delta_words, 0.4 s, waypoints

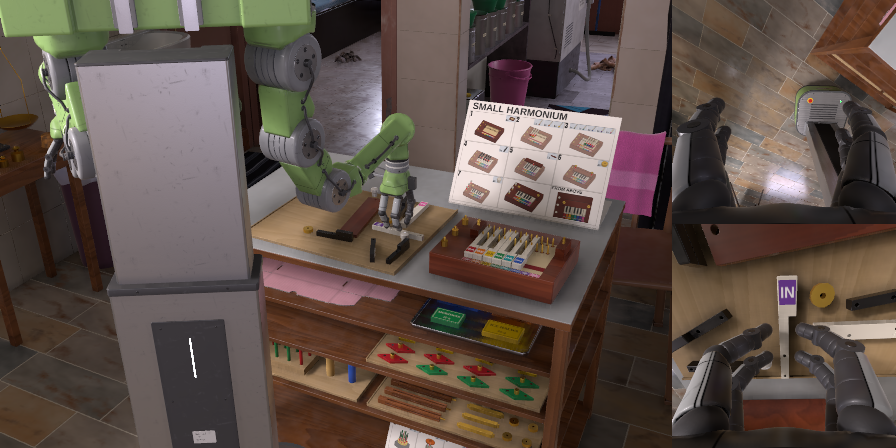R 129 889 1760, 0 100 0, 52 0 86, 25, tips 19 -20 147, 18 21 147, -18 21 147, -18 -22 147. L -669 704 1734, 0 100 0, 100 0 2, 126, tips 18 74 147, 18 -74 147, -18 -74 147, -18 74 147. Base. Camera 1715, -2 45 89, 100 4 0

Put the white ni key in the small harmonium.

R down 23 tipaway 0 close 17t500509498i500490499m500490499r500509499 L right 0 B500500500
